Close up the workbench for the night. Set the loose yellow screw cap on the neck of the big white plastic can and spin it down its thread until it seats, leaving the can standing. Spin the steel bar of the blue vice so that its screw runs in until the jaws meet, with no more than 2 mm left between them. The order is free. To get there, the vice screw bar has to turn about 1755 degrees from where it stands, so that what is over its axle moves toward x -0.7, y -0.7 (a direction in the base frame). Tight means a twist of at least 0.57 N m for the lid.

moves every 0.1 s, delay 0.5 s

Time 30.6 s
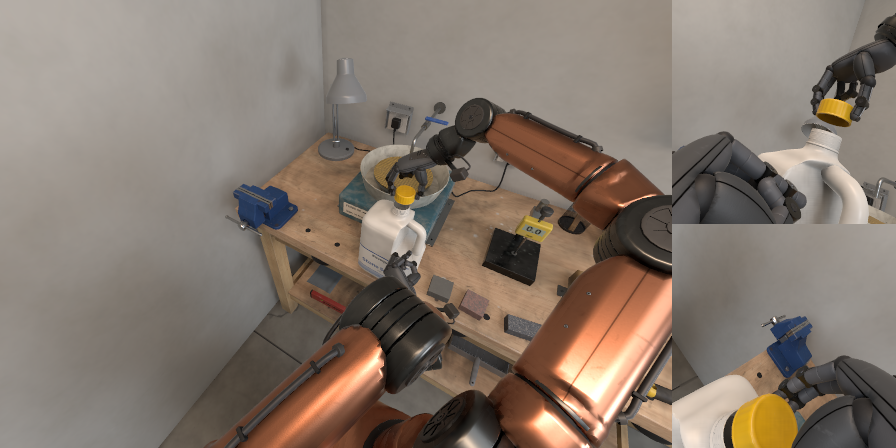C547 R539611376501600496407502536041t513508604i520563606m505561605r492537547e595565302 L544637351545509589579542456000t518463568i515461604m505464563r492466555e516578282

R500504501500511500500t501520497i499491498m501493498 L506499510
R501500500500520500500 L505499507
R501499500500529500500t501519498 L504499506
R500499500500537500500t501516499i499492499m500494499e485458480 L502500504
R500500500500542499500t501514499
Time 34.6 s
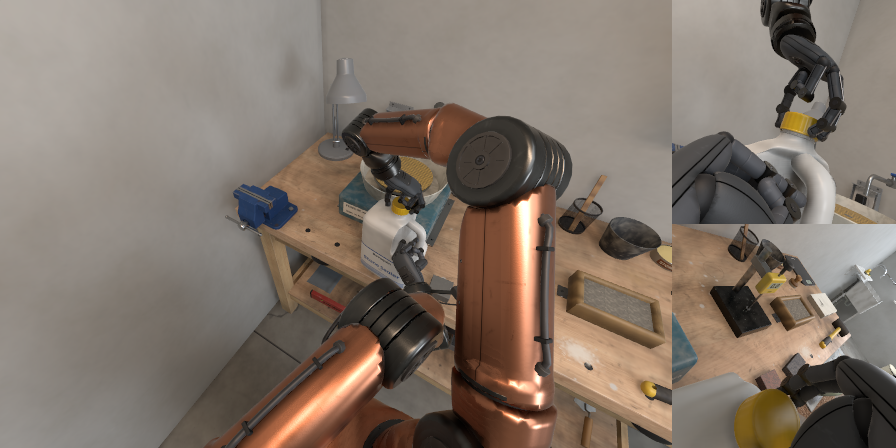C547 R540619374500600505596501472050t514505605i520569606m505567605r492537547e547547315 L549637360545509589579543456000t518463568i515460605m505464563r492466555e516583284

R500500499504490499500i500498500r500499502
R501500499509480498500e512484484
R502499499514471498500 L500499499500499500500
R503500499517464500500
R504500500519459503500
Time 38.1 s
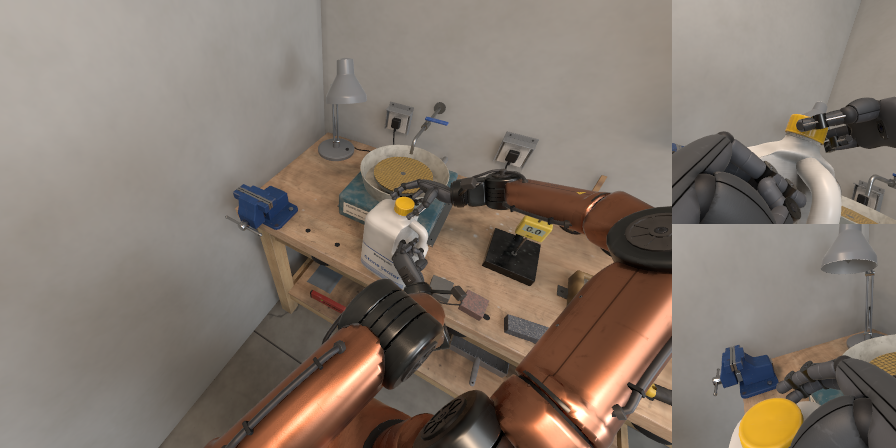C547 R540620375420550468463500593064t513501605i520577605m505577606r492534555e598567299 L550637360544509589579543457000t518463568i515460605m505464563r492466555e516583284

Re485489508
R499500500e484489508
Re484490508
R499500499t500504499i500494500m500496499e485492506
R496503496e491495503
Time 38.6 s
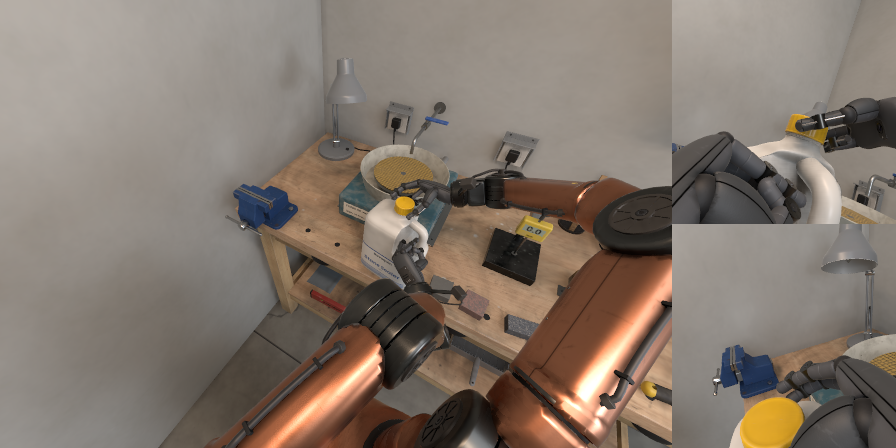C547 R540620375420550468463500593064t513501605i520577605m505577606r492534555e593562302 L550637360544509589579542457000t518463568i515460605m505464563r492466555e516583284

R494505493t500504500i500494500m501495500
R496503495t500506500i500494500m501495500
R498501498t500506500i500495500m500495500 L500500499500501500500
Ri500495500m500495500 L500499499500502500500
Rt500505500i500495500m500495500r500500501 L500499499500503500500
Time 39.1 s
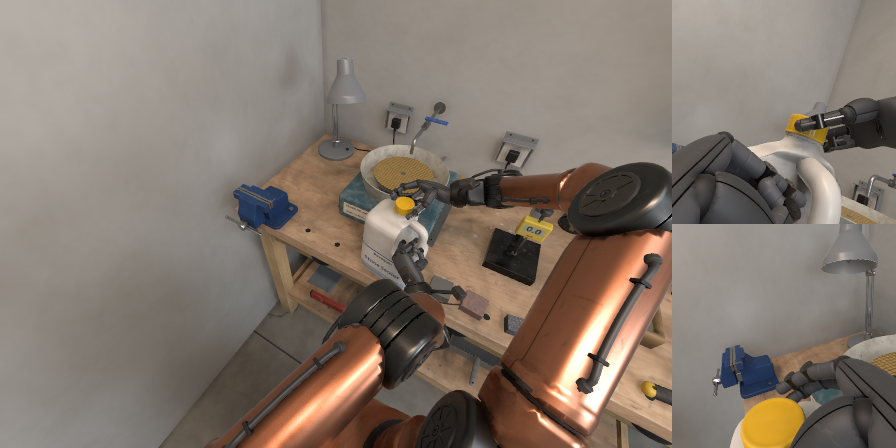C547 R540620375419550468463500593059t513504604i520574605m505575605r492534555e584556305 L550637360544509589579542457000t518463568i515460605m505464563r492466555e516583284

Rt500504500i500495500m500495500 L500499498500505500500
Rt500499500i500495500m500495500 L500499497500505500500
Ri500495500m500495500 L500499498500505500500
Ri500495500m500495500 L500499499500504500500
Ri500501500m500495500 L500499499
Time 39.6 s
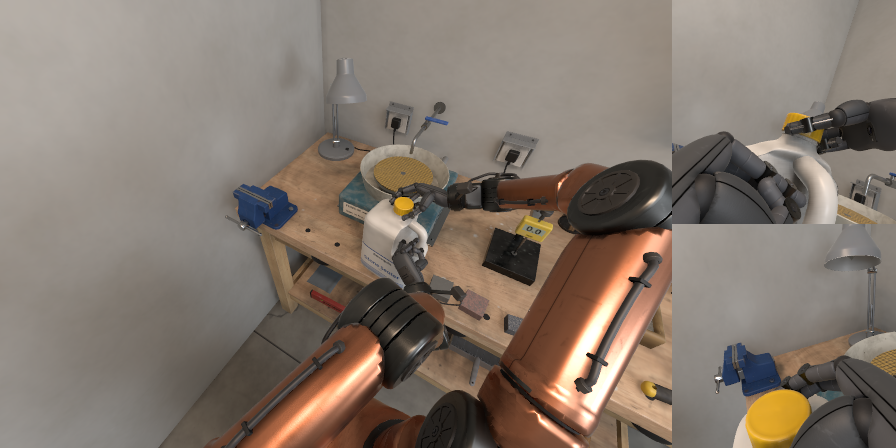C547 R538622374419550468463500593044t513510604i520566605m505568605r492534555e584555305 L550636360546509588579543455000t518463568i515460605m505464563r492466555e516582284

R499500499500501500500m500495500
R499500499500506500500t500503500i500499500m500499500
R500500499501512500500t501520497i499490498m500493497r500500499
R500499499501521500500t502534491i498483495m499486494r500500498
R500499499500527500500t503541486i498480494m499482492r500500498
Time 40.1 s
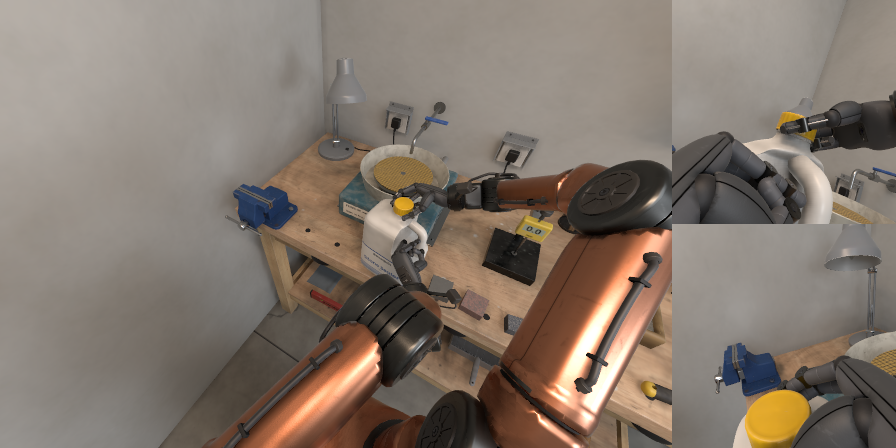C547 R538622374419550468464500593039t513509604i520560605m505561605r492534555e584555305 L550636359553509584575542449000t518463568i515460605m505464563r492466555e515580284

R499498498500527500500t502536489i498483495m499485494r500500498e507485476
R500498498500525500500t502537486i498481493m499483492r500501498 Li500499500
R500498498499523500500i498482494r500501498
R498498498499523500500t502536487 Li500499500
R497499499500523500500r500500499 Li499497501
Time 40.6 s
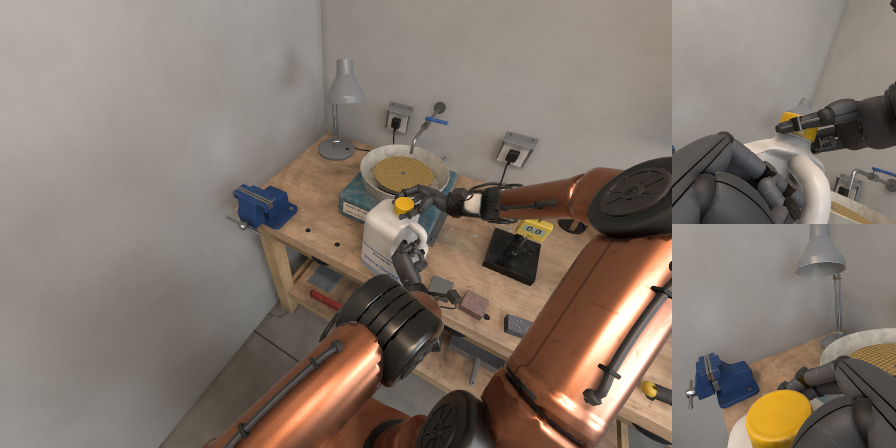C547 R538622374414550488486499599032t514513604i519558605m505558605r492535553e584551300 L550636359553509584575542449000t518463568i515460605m505464563r492466555e515580284

R497499499500524499500e475483503 Li499496501
R498500499500525499500e469482507
R497500499500527500500e467486509 Li499497501
R497501500499531500500e464489513 Li500502500
R498502500499533500500e459492517
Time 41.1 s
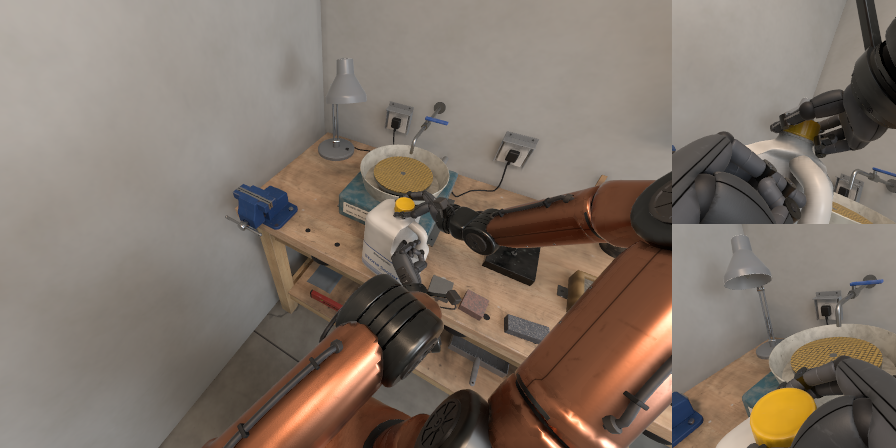C547 R538622375417549526530501595028t514516604i520557605m506556605r491538550e585544292 L550636359553509584575542449000t518463568i515460604m505464563r492466555e515580284

R497503499499535500500 Li501504499
R496503499499536499500 L502499502
R496504499499535499500 Li500504499
R495504499499532500500 L503500503
R494504499498527501500 L504500504i500504499
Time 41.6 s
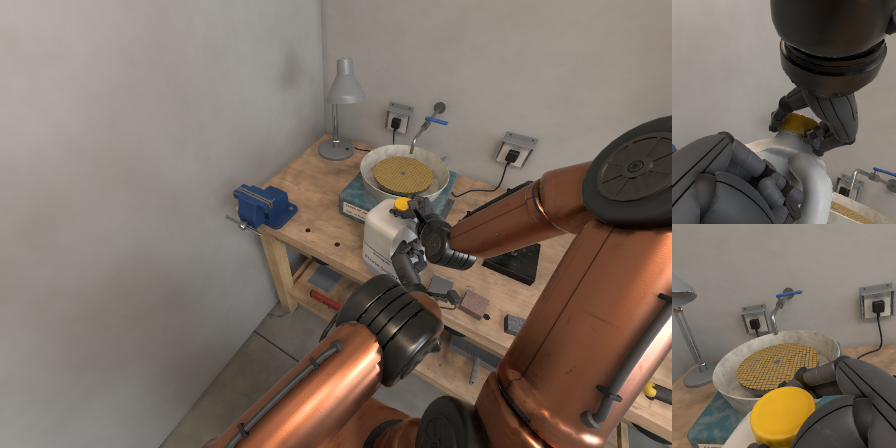C547 R539622376440549563572501569027t514516604i520557605m506555605r491538549e571537295 L550637359553509584575542449000t518463568i514456606m505464563r492466555e515580284

R494504500498524501500 L505500504
R493505499498522501500 L507500504
R492505499498520501500 L507500504
R491505500498516501500 L507500505i500502499
R492505500498513501500
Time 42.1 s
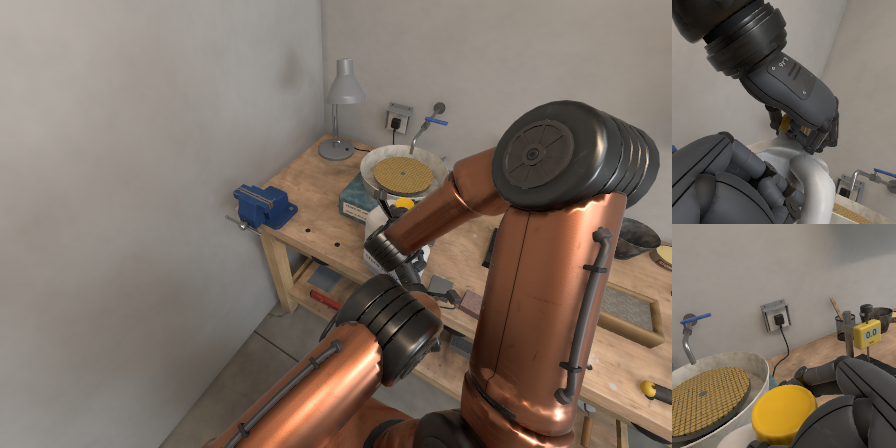C547 R541622377485548586599500517026t514518603i520558605m508555606r491538549e553538305 L550636359552509585575542449000t518463568i514459605m505464563r492466555e515580284

R492506499498510501500 Li500501499
hold
R491506500498505502500
L507501505
hold
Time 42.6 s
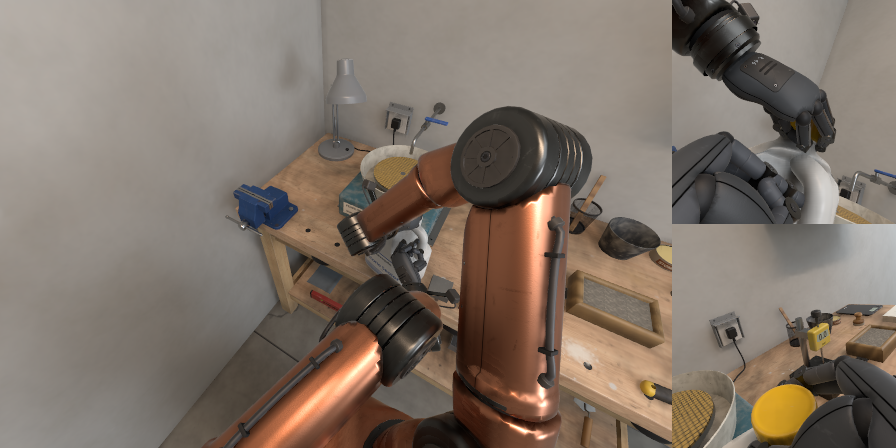C547 R542622377511548587599499488027t513518603i521559605m509557607r491539550e546542311 L550636360552509585575543449000t518463568i514460604m505464563r492466555e515580285

R492506501498501502500t501518496i498490498m497491496r500499500 L506501504
R492505501498496502500t500499500i500499500m500499500r500500501 L504501502
R493504502499491502500t500498500i500501500m500502500r501500500 L502502499
R494503502500488502500t499495500i499502500m500503499r500500499 L498501496
R496502502500487501500t499490500i499508500m499513498r500498501 L495500494
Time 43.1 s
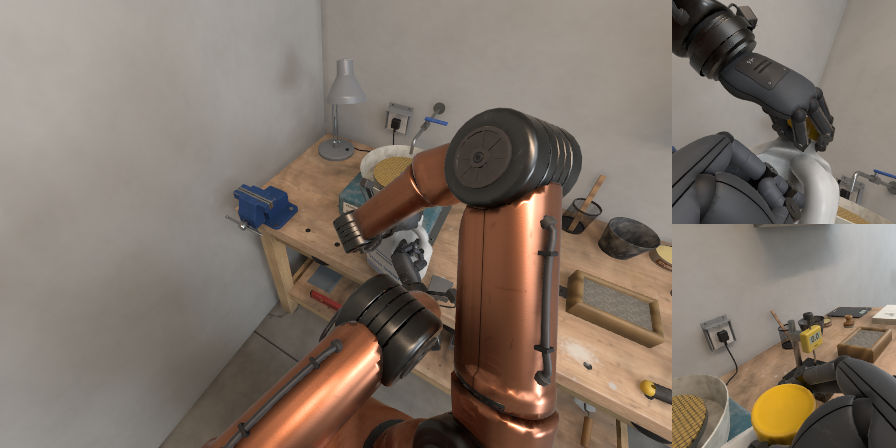C547 R542622377514549586599498484027t514519603i521559605m510557607r491539550e544542312 L550636360552508585575543449000t518463568i515461604m505464563r492466555e515580285

R497501503500488500500t499481500i500519499m497522496 L493500493
R498500503501490500500t499486501i498519499m496523496r501496503 L494500493i499497501
R499499503501492500500i497514498m493517496r501497503 L495500494i499496501
R501498502501494500500i498502500m496503500r501496505 L493500492
R501499501501496501500i499495501m498495502r501497505 L489500487i500499501
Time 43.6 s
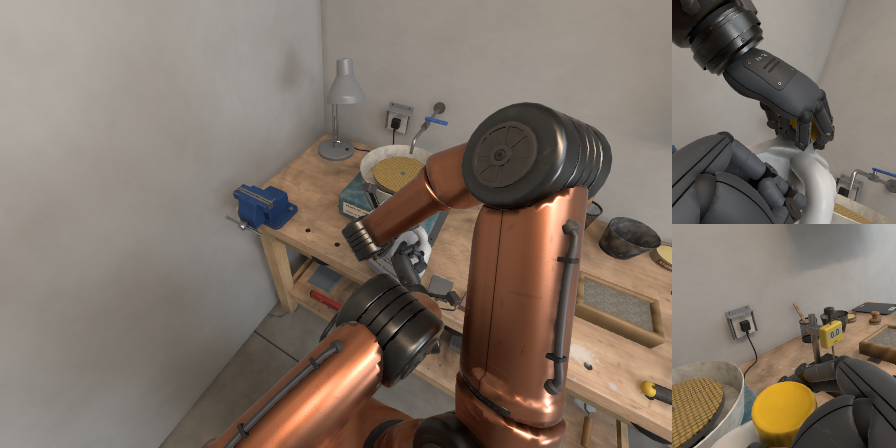C547 R540622376499550586600500502036t514515604i522565605m511562607r491539550e547540308 L550636358553509584575542449000t518463568i515462604m505464563r492466555e515580284

R500492499i500493501m501493502 L484500481
R500480495500499500500m501495501r500499502 L480500476
R507467489500494500500r500499501 L479500473
R520458483501484500500r499501498 L479499472
R528458480501478499500 L483500475e504494492
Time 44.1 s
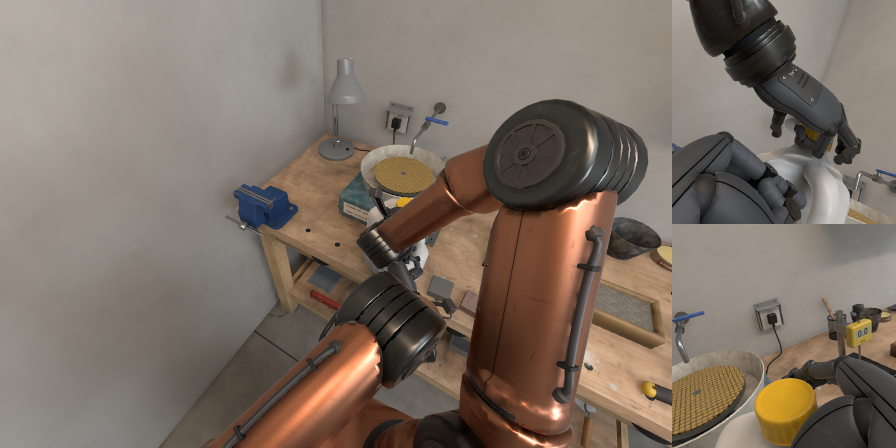C547 R540622376485550585598500518073t512500605i520585605m505585603r492534555e551538305 L546636353553509584574542448000t518463568i515461604m505464563r492466555e515578283

R529465481500476499500 L488500483e507497489
R527471484500477500500r500501499 L491500490e508498488
R523477486500480500500 L495500495e506499491
R519482488500484499500
R512490493499490499500
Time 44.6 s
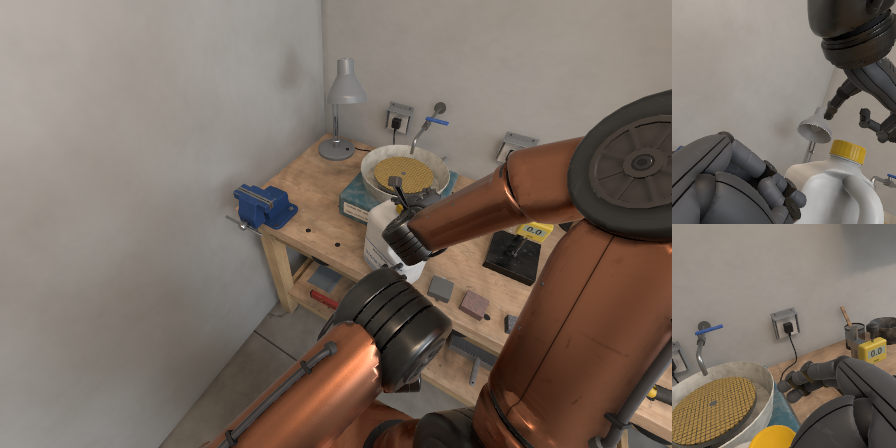C547 R545608371471550582594500533067t512499605i520579605m506579605r492533557e559529290 L536636340553509584574542448000t518463568i515460604m505464563r492466555e515573281

L500500501
L499500501
hold
hold
hold
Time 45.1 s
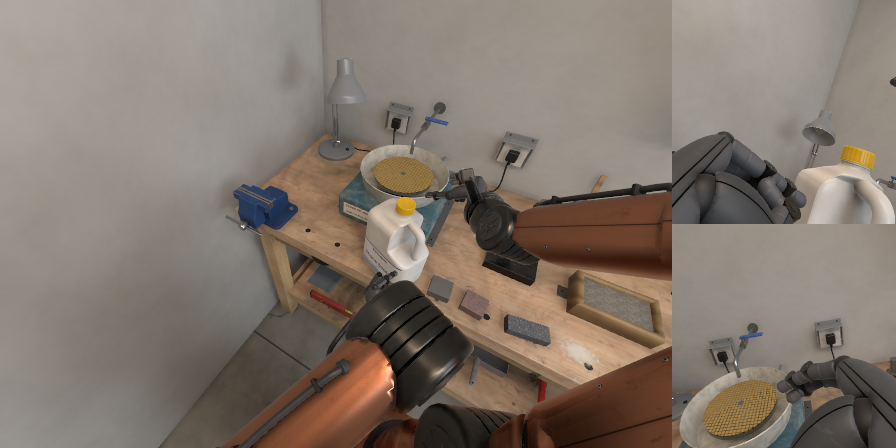C547 R556595363445550567577500564067t513499605i520579605m506579605r491534556e568523260 L533636336553509584574543449000t518463568i515460604m505464563r492466555e518572277

hold
hold
hold
R500499499
hold
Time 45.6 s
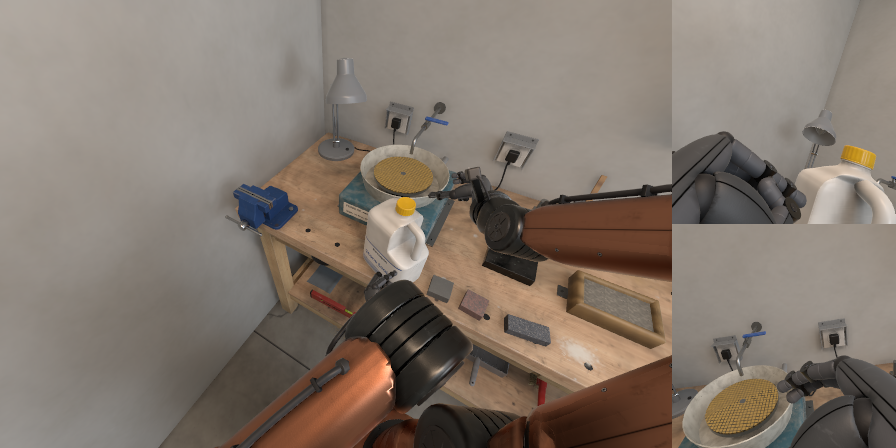C547 R556595363443550565576500565067t513499605i520579605m506579605r491534556e568523258 L532636336553509584575542449000t518463568i515460604m505464563r492466555e518572277

hold
hold
hold
hold
hold
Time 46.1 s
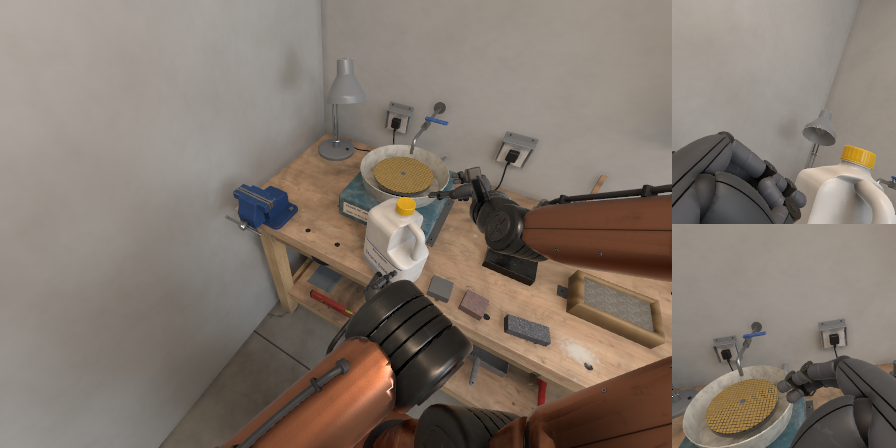C547 R556595363443550565576500565067t513499605i520579605m506579605r491534556e568523258 L532636336553509584575542449000t518463568i515460604m505464563r492466555e518572277

hold
hold
hold
hold
hold
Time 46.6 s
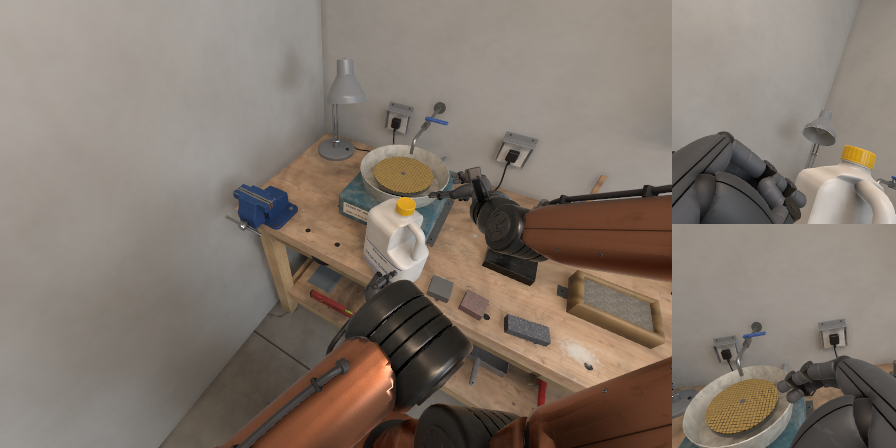C547 R556595363443550565576500565067t513499605i520579605m506579605r491534556e568523258 L532636336553509584575542449000t518463568i515460604m505464563r492466555e518572277

hold
hold
hold
hold
hold
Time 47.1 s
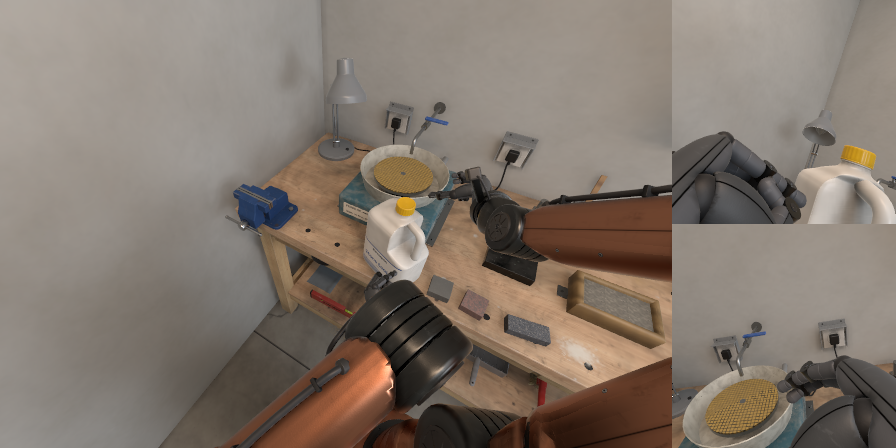C547 R556595363443550565576500565067t513499605i520579605m506579605r491534556e568523258 L532636336553509584575542449000t518463568i515460604m505464563r492466555e518572277

done
